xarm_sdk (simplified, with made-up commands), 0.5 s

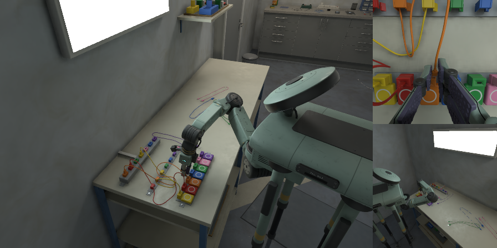R 515 179 910, 15 5 -99, 31 -95 0, 11. Base. Camera -64 833 1810, 53 -62 -57, -76 -65 -1
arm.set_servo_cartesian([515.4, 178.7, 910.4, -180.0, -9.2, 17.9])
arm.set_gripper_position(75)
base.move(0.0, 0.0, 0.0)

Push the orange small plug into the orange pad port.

arm.set_servo_cartesian([506.3, 175.9, 909.6, -179.8, -2.2, 17.7])
arm.set_gripper_position(63)
base.move(-0.1, -0.1, 0.0)
